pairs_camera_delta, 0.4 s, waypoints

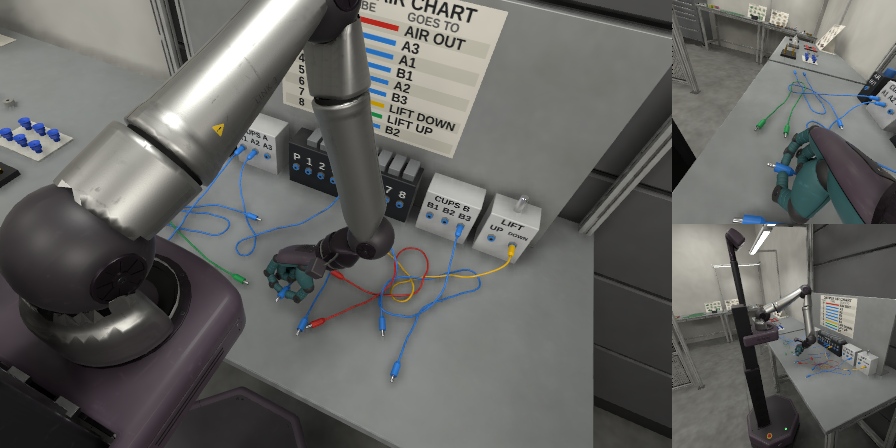R -103 138 755, -30 82 49, -80 -49 34, 1, tips 18 34 106, 20 55 108, 7 45 63, -10 42 56, -22 41 51. Base. Camera 1584, 7 -65 -76

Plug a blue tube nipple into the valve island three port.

position x=+19 y=-71 z=+5 rotation rx=+0.1 ry=+9.9 rz=+14.6 grip=-1 thumb thumb_x=+0 thumb_y=+7 thumb_z=-4 index index_x=+1 index_y=-11 index_z=-6 middle middle_x=+0 middle_y=+0 middle_z=+0 ring ring_x=+0 ring_y=+1 ring_z=+0 little little_x=+0 little_y=+0 little_z=+0 | base forward=+0 left=+0 turn_left=+0.0
